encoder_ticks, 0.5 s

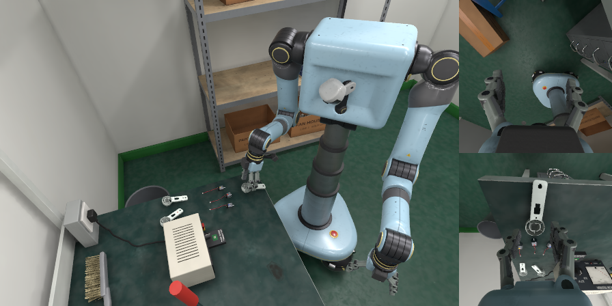R joints -11 -3 127 -12 -101 36, 332 -268 49, 21 -16 -97, 65 76 1, 56. L joints 24 0 82 0 -104 0, 501 241 23, 0 0 -100, 0 -100 0, 104. Torso joints 460. Camera 967 66 942, -60 -38 -70, -47 88 -8
1923,2012,3490,1910,896,2454,56,2321,2048,2979,2048,865,2048,104,460

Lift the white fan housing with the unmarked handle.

1918,2029,3447,1926,944,2473,56,2321,2048,2978,2048,866,2048,104,460
